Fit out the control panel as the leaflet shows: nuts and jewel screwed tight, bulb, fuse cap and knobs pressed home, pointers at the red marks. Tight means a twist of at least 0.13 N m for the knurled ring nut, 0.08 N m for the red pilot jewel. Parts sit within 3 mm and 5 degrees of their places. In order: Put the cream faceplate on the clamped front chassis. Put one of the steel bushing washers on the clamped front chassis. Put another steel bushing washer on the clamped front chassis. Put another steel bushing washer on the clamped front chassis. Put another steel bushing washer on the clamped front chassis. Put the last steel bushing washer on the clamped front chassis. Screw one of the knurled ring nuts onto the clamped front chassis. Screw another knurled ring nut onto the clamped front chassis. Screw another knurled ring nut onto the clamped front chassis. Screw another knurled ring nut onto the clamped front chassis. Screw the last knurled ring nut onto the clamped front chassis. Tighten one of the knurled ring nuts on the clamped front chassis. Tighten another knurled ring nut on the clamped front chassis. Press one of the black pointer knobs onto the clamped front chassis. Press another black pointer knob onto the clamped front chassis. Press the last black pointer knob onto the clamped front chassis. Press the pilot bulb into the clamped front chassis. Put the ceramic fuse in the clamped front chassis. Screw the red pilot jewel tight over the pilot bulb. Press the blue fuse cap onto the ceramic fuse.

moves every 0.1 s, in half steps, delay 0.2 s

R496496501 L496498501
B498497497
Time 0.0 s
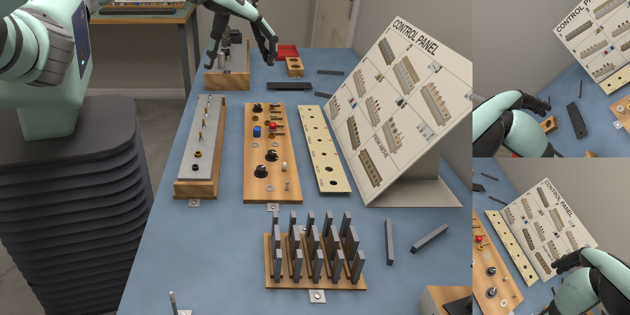C536 R503549381500600500597500524080t513490603i518589604m503590605e434514317 L502550494500600500403500476081t513510603i518411604m503410605e443527551

B491488489
L497494497 B483477478
L493490485 B475467469
B469459462
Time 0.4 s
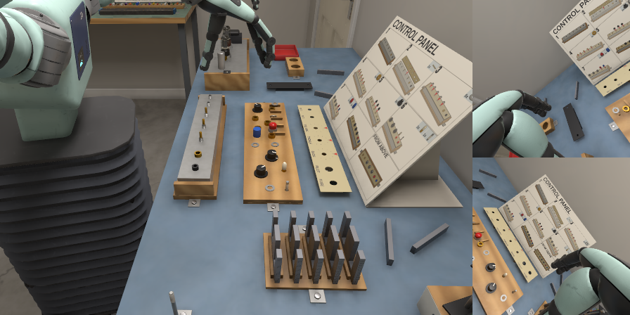C536 R500549377499600499598501522080t513490603i518589604m503590605e431514314 L502551489499600499402499478081t513510603i518411604m503410605e444526547

B466455458
B465454457
B467457459
B471462464
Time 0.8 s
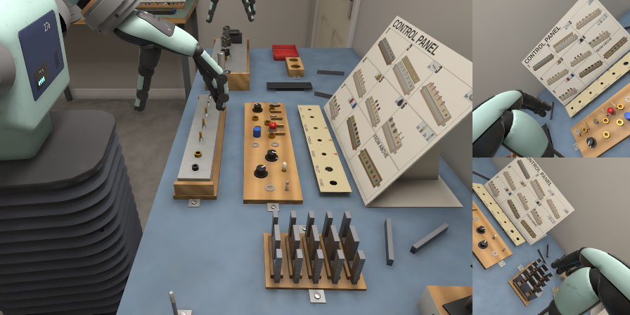C536 R481549339500600500600500510080t513490603i518589604m503590605e407513290 L497550451500600501400500490081t513510603i518411604m503410605e447526520

R503496512 B477470471
B485480480
B493491491
hold
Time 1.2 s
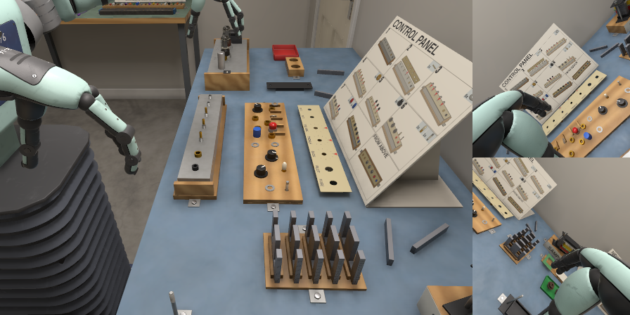C536 R462549312500600501600500500080t513490603i518589604m503590605e384514269 L489550422500600501400500500081t513510603i518411604m503410605e447527494

hold
hold
hold
hold
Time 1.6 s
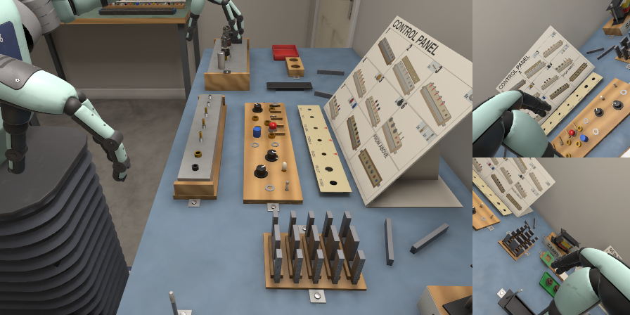C536 R462549312500600500600500499080t513490603i518589604m503590605e380514266 L490550422499600500400499501081t513510603i518411604m503410605e446527491

hold
hold
hold
hold
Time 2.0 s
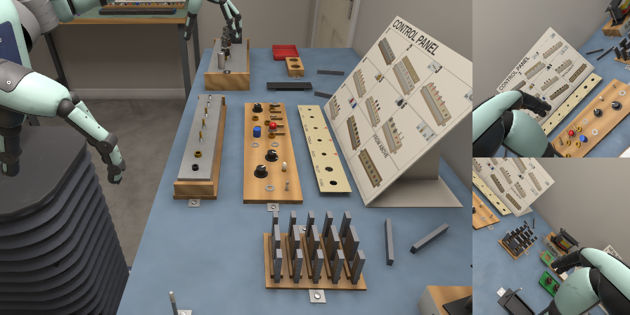C536 R461549311500600500600500499080t513490603i518589604m503590605e379514267 L489550420500600500400500501081t513510603i518411604m503410605e446526490

hold
R497508499e503506501 L497508499e497492504
R498524501e501512506 L498526501e495490507
R501540502501500502500e496512515 L501540502501500502500e497500508
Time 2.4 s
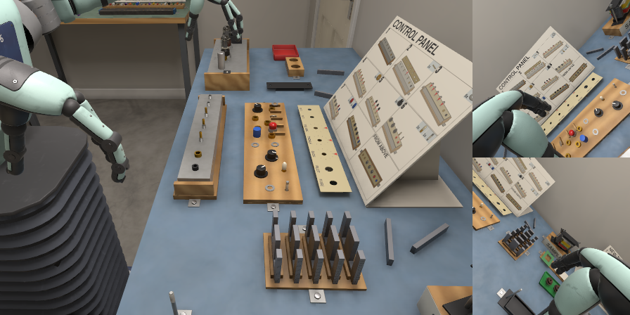C536 R462549312500600500600500499080t513490603i518589604m503590605e379514267 L490550421500600500400500501081t513510603i518411604m503410605e447526490

R503550501e491508522 L504550503e501512506
R501544502e487506524 L502544504e503518505
R497534504e487504527 L497534504e504520504
R495528503e487506529 L494530501e504522504
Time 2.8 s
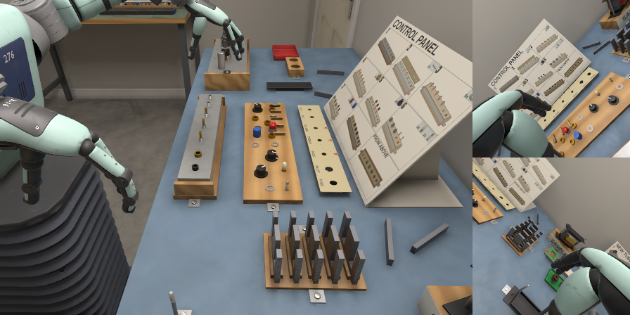C536 R463560311499600501600501499080t513490603i518589604m503590605e378516270 L490561421499600501400499501081t513510603i518411604m503410605e446526492

R494528501e487510531 L494528501e504520503
R494522501499500498500e485514532 L494520501e504518503
R494508501e484512530 L495506503499500498500e499508503
R494496501e491502518 L494494501e496496500
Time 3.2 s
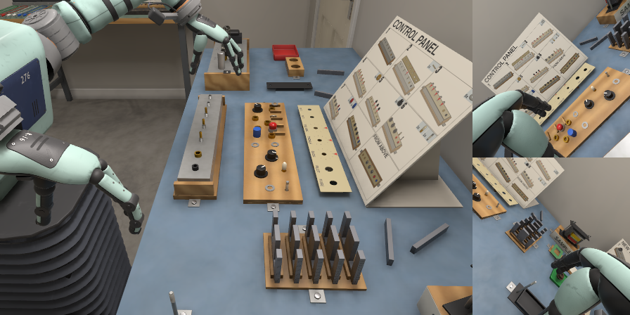C536 R462567312499600500600501499080t513490603i518589604m503590605e374517276 L490569421499600501400499501081t513510603i518411604m503410605e447531493

Re499496503
hold
hold
hold
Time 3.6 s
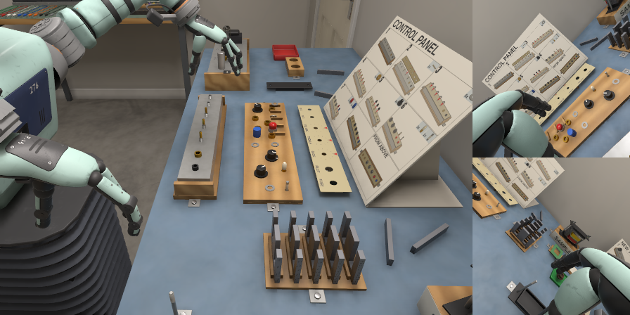C536 R462567312500600500600500499080t513490603i518589604m503590605e370518281 L489568421500600500400500501081t513510603i518411604m503410605e446531493

E510497
E535489
E568478
E599468
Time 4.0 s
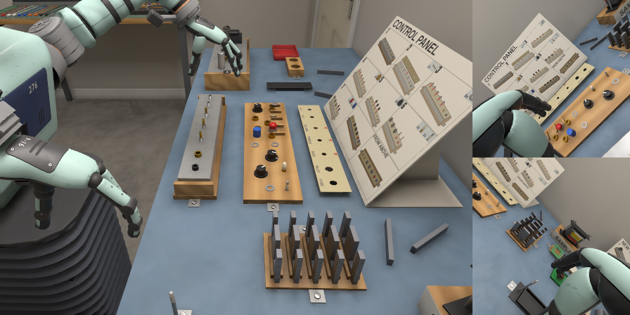C536 R462568311500600500600500499080t513490603i518589604m503590605e371518281 L489569421500600500400500501081t513510603i518411604m503410605e446531493

E616462
E616462
E598468
E566478
